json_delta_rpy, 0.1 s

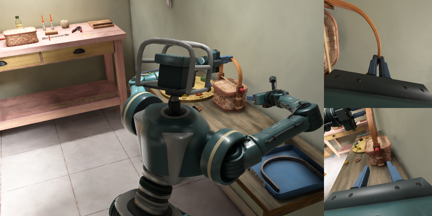R 616 62 150, 35 87 -34, 93 -37 0, 50. L 698 279 270, 93 -37 -1, 1 0 100, 8. Base. Camera -693 -760 876, 58 67 -46, 74 -67 -4

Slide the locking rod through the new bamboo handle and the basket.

{"right": {"position": {"x": 0.1, "y": -0.3, "z": -0.1}}, "left": {"grip": 0.00}}
